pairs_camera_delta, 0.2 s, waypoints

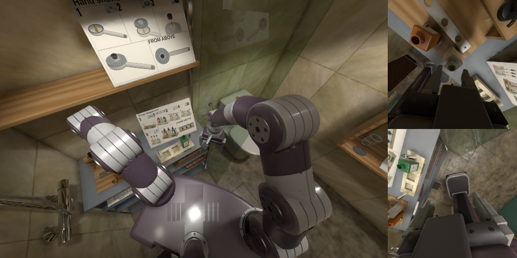R 90 87 683, 0 58 81, 94 28 -20, 94. L -427 184 829, -1 57 82, 40 -75 53, 48. Base. Camera 960, 0 -58 -81

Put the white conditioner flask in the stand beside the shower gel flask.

R: position x=+0 y=+0 z=+0 rotation rx=+0.1 ry=+0.0 rz=+0.0 | L: position x=+0 y=+11 z=+13 | base forward=+0 left=+0 turn_left=+0.0
